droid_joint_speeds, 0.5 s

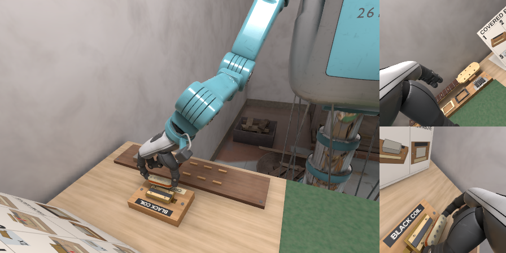R joints 26 18 -9 76 -17 -96 85, 481 -421 69, -1 0 -100, 8 -100 0, 41, tips 15 9 124, 15 85 125, 6 45 63. L joints 101 16 -79 101 63 -97 80, 481 14 419, 0 0 -100, -100 0 0, 96, tips 15 12 123, 21 -106 124, 4 -106 125. Torso joints 445. Base. Camera 773 -169 414, -77 -42 -48, -45 89 -7

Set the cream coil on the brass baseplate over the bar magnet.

[0.05, -0.04, 0.00, -0.13, -0.04, 0.02, 0.09, 0.74, 0.000, 0.000, 0.000, 0.000, 0.000, 0.000, 0.000, 0.000, 0.000, 0.00, 0.00, 0.00, 0.00, 0.00, 0.00, 0.00, 0.00, 0.000, 0.000, 0.000, 0.000, 0.000, 0.000, 0.000, 0.000, 0.000, 0.000, 0.000, 0.000, 0.000]
